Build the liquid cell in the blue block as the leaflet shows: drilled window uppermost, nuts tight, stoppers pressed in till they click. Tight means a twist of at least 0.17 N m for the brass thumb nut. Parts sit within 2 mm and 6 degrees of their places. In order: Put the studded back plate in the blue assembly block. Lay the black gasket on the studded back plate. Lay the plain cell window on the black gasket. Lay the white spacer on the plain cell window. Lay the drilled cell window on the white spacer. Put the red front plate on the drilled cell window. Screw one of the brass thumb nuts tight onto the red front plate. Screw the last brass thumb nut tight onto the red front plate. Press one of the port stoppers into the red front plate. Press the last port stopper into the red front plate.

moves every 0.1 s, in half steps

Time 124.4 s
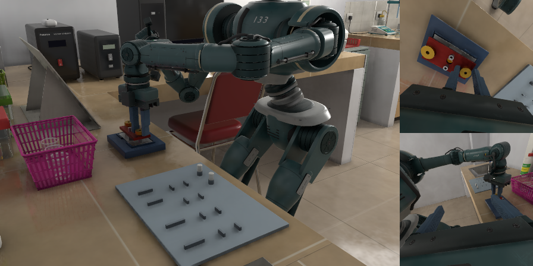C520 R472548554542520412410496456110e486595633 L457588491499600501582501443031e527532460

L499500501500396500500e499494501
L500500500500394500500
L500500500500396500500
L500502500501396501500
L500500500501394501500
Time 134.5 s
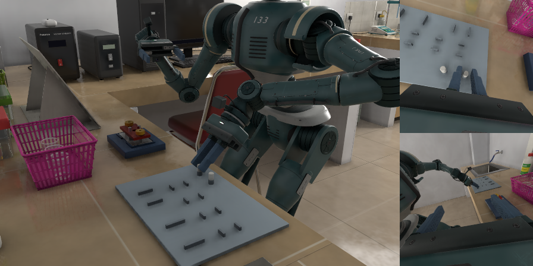C520 R472548554542520412410496456110e485595633 L496594450438569463449499586022e598541440

L500500500
L500500500500500500479
hold
hold
hold
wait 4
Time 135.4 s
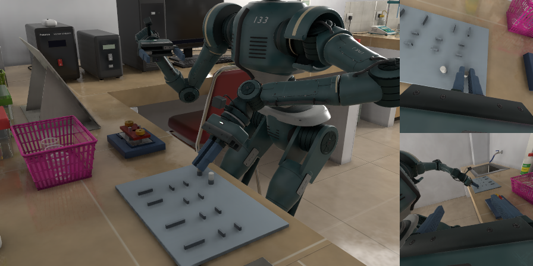C520 R472548554542520412410496456110e485595633 L496594450438569463449499586011e598541440

L500480500
L500458500
L494436505
L485422514
L466428534e451486489
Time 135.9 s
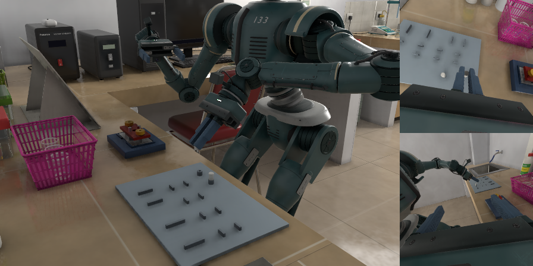C520 R472548554542520412410496456110e485595633 L494579452438569463449499586011e597538439

L449444551e415492489
L435468562e391504496
L429490570e382512504
L426500573
L426500573
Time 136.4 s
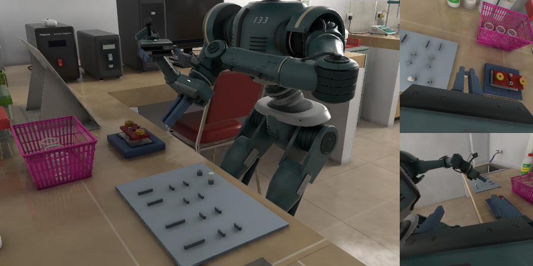C520 R472548554542520412410496456110e485595633 L475573471438570463449499586011e568539439

L427498574
L427498574
L426500573e401502550
L427502572e411494551
L436508566e425500552
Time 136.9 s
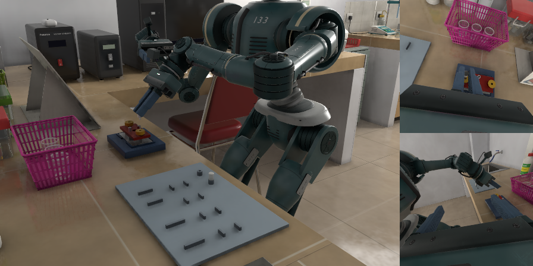C520 R472548554542520412410496456110e485595633 L455573491438570463448499586011e539541451

L446518556e439514552
L465526536e467514532
L483530516e487514515
L494520505
hold
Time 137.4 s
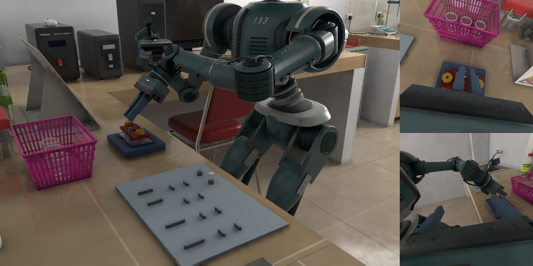C520 R472548554542520412410497456110e485595633 L448579498438570464448499586011e529544459

L500500500
hold
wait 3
L499508499
L496516498
L497516497
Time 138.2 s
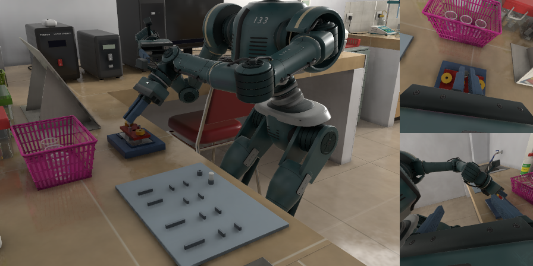C520 R472548554542520412410496456110e485595633 L447581498438570464449499586011e530545459

L500514500
L500514500
L500514500
L500508500
hold
hold
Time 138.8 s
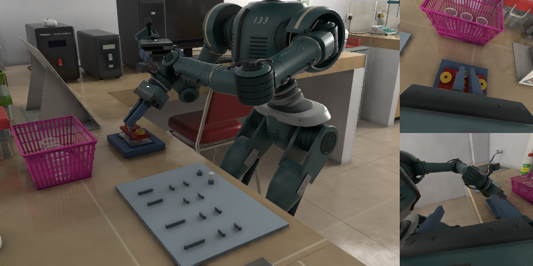C520 R472548554542520412410496456110e485595633 L447583498438569463449499586011e530547459

L500512500
L500518500
L500524500500500497500
L500530500
hold
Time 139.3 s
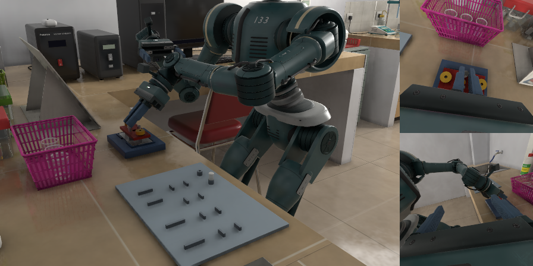C520 R472548555542520412410496456110e485595633 L447584498437568462448499586011e530547460

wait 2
L500520500
L500510500
L500502500
L500496500
L500494500
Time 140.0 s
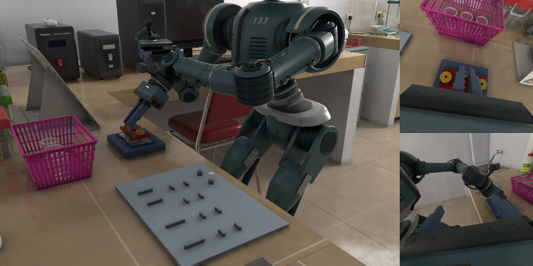C520 R472548554542520412410497456110e485595633 L447584498438570463449500586011e530547460

hold
hold
L500500500
hold
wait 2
L501500501500500500510
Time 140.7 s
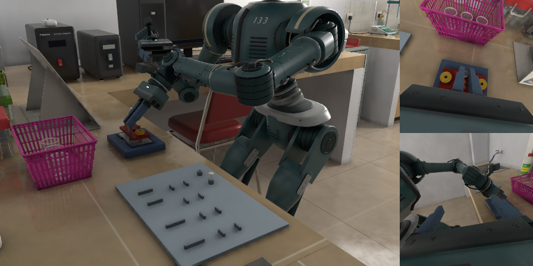C520 R472548554542520412410496456110e485595633 L447584498438569463449499586011e530547460

hold
hold
hold
hold
hold
L501478499
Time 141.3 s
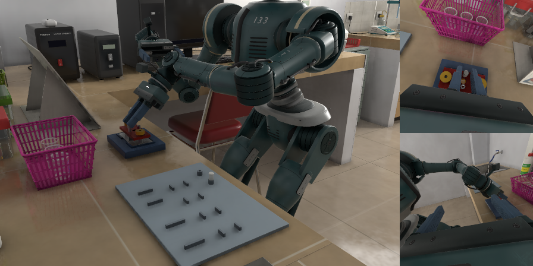C520 R472548554542520412410496456110e485595633 L447583498438570463449500586021e530547460

L506458492
L526458472
L547468453
L561482437
L567496428
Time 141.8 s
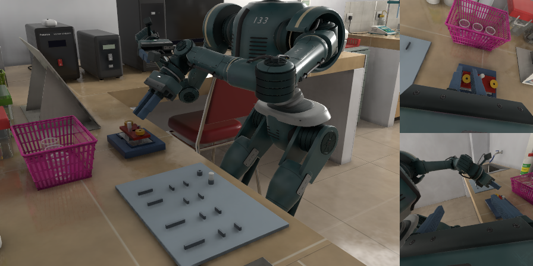C520 R472548554542520412410496456110e485595633 L459574486438569463449499586021e540543451

L569502427
L570502428
L571500427e604486459
L571500427e611484466
L569500427e612484476
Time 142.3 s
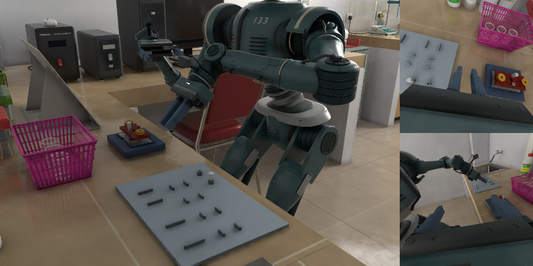C520 R472548554542520412410496456110e485595633 L478574466438569463449500586021e568540439

L569502427
L570502428
L571502427
L570508428
L566518433
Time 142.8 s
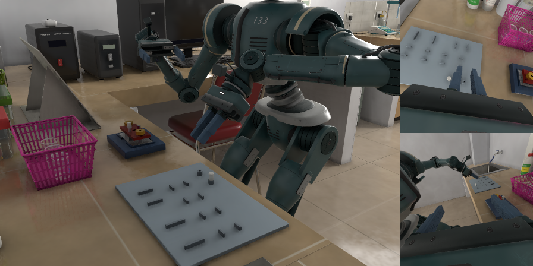C520 R472548554542520412410496456110e485595633 L498576446438569463449500586021e600536439

L548540449
L531558468
L515554483
L506540495
L500520500
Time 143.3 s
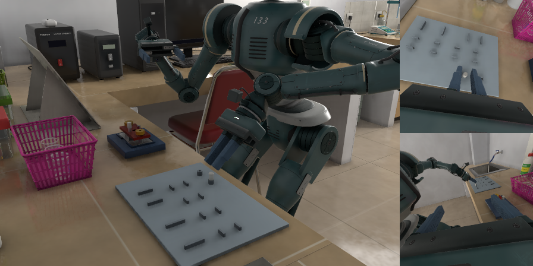C520 R472548554542520412410496456110e485595633 L504588440438569463449500586021e610535443

hold
L500500500
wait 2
L494514500
L490528498
L493528498
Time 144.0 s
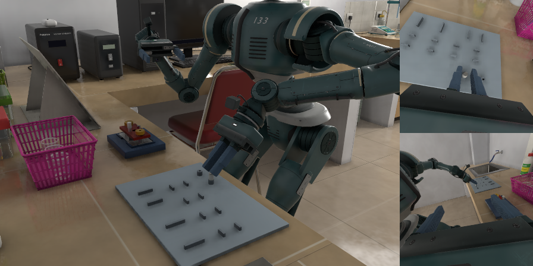C520 R472548554542520412410496456110e485595633 L502592439438569463449500586021e608537442

L499520499
L500510500
L500504500
hold
L500500500501500499479
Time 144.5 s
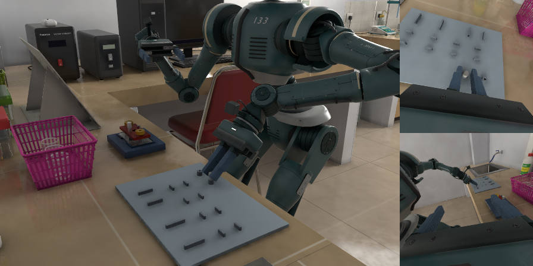C520 R472548554542520412410496456110e485595633 L502594439438569463449500586021e608538442

hold
hold
hold
hold
hold
L500480500
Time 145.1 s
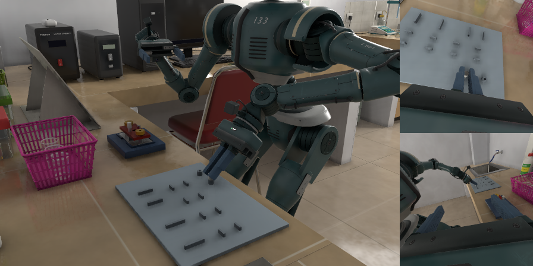C520 R472548554542520412410496456110e485595633 L502594439438570463449499586011e608538442

L499458501
L496436507
L490424515
L472426535e468488486
L456440555
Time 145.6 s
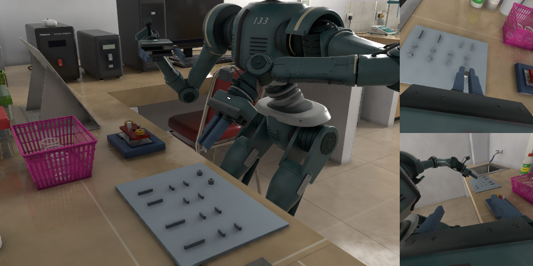C520 R472548554542520412410496456110e485595633 L498575445438570463449500586011e605534441

L444466569
L438490578
L436500580
L436500580
L437500582
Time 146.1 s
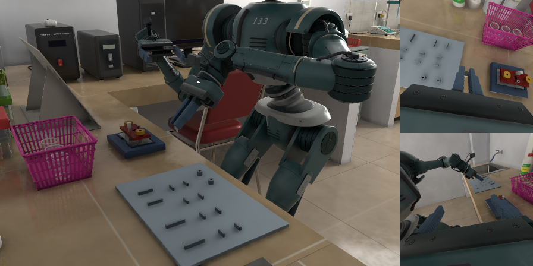C520 R472548554542520412410496456110e485595633 L481573467439570463449500586011e576539438

L437500582500502503500e388512524
L437500582e390502532
L435498580
L437500582
L438502580
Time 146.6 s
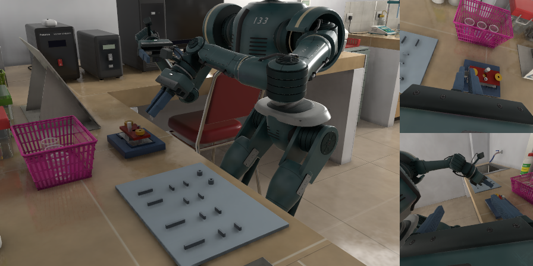C520 R472548554542520412410497456110e485595633 L463573489438569464449499586011e545541447

L443508573
L452518562
L469528540
L485530519
L496518507
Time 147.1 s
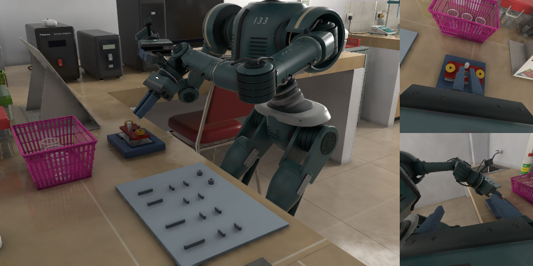C520 R472548554542520412410496456110e485595633 L454579501438569464449499586011e531545458

hold
hold
hold
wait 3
L499510499499500499500
L496518498
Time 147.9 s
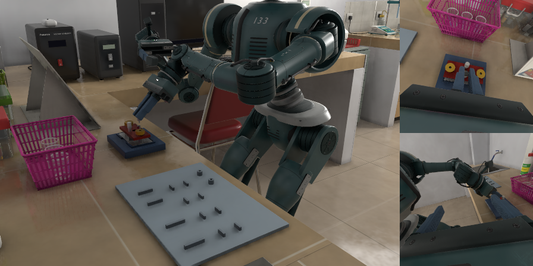C520 R472548554542520412410496456110e485595633 L453580501438570464449500586011e530546459

L496518498
L499514499
L500512500
L500514500
hold
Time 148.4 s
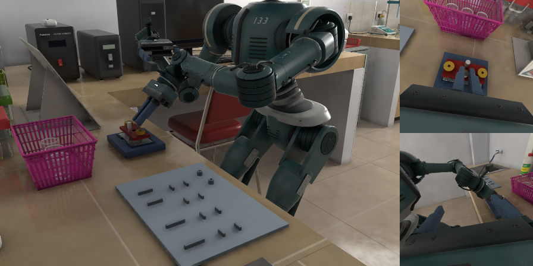C520 R472548554542520412410496456110e485595633 L453583501438569464449500586011e531548459

L500504500
L500504500501500499500
hold
L500506500
L500510500
L501518499
L501524499
L501530499
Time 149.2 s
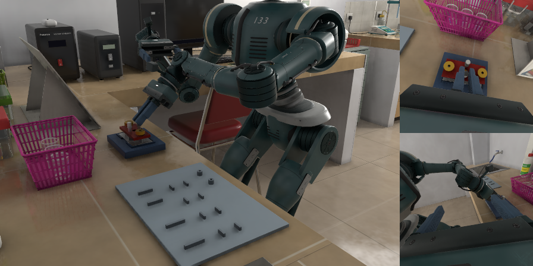C520 R472547555542520412410496456110e485595633 L453583501437568464449499586011e531548459

hold
hold
hold
L500520500e497498503
L500512500
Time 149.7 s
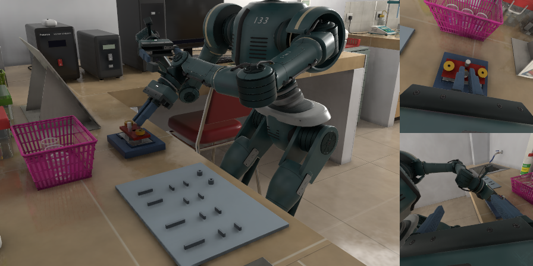C520 R472548554542520412410496456110e485595633 L453584501437569463449499586011e531548459

L500504500
L500498500
L500496500
hold
hold
